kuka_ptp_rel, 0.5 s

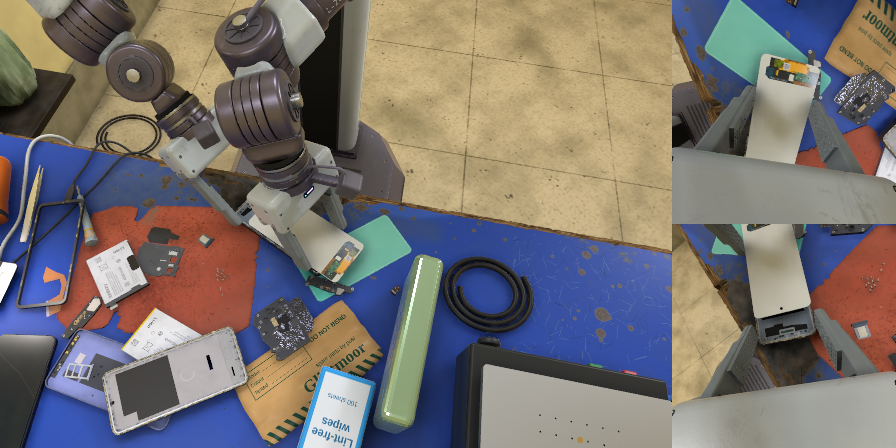R joints 44 24 -109 74 1 -7 -126, 448 11 18, 29 64 -71, 91 -42 0, 75. L joints 21 -6 -40 57 53 -75 -129, 502 124 28, 16 32 -93, 90 -44 0, 70. Torso joints 901. Camera 780 184 604, -47 -7 -88, -19 98 3

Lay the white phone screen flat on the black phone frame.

R: PTP_REL {A1 0.01, A2 -0.01, A3 0.00, A4 -0.05, A5 -0.01, A6 0.05, A7 0.01}
R: GRIP(70.0)
L: PTP_REL {A1 -0.04, A2 -0.12, A3 -0.21, A4 -0.09, A5 0.08, A6 0.01, A7 0.17}
L: GRIP(64.2)
